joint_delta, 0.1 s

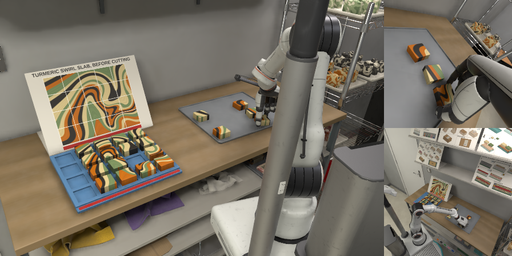R joints 16 7 121 -54 31 63, 575 -206 29, 0 1 -100, 65 -76 -1, 44, tips 22 21 177, 21 111 178, 9 62 103, -14 57 92, -30 56 83. Torso joints 461. Base. Camera -507 507 724, 80 -29 -52, -32 -95 4

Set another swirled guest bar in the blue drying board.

R500500498502502497485t500504500i500495500m500500495r500500496l501501496 B500500500
